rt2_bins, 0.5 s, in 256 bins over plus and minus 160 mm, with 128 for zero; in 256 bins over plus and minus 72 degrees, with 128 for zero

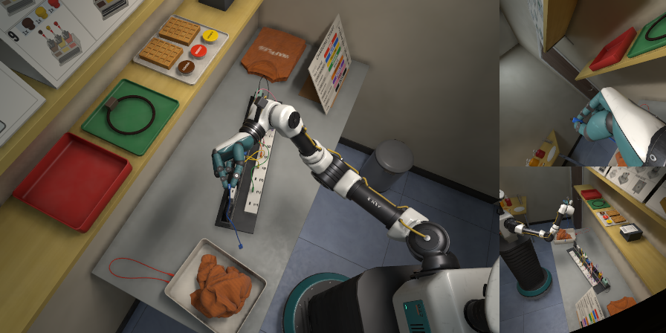R 532 -323 644, 0 99 -11, 100 0 -1, 0, tips 16 36 124, 16 53 126, 6 44 66, -10 42 59, -22 41 53. Base. Camera 510 -8 1352, -4 -45 -89, -100 5 2

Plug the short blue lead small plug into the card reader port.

0 115 134 138 130 127 134 255 128 125 129 127 131 129 128 128 127 129 129 127 128 128 127 128 128 128
